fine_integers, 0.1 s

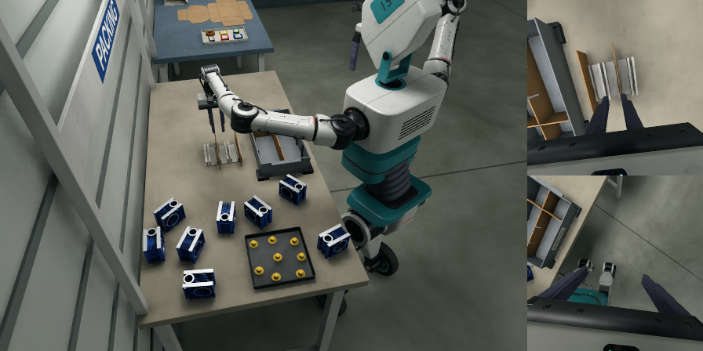R 329 -173 329, 0 0 -100, 0 -100 0, 128. L 546 426 122, -1 -1 -100, 44 90 -1, 29. Base. Camera -566 973 1038, 59 -41 -70, -58 -81 -1
32948,-17318,32900,-31402,-5,-19,12800,54650,42594,12157,-7137,-30561,150,2877,0,0,0

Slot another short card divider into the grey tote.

32953,-17341,32884,-31404,-6,-11,12800,55089,44236,10957,-6744,-30686,24,2877,-3,4,3
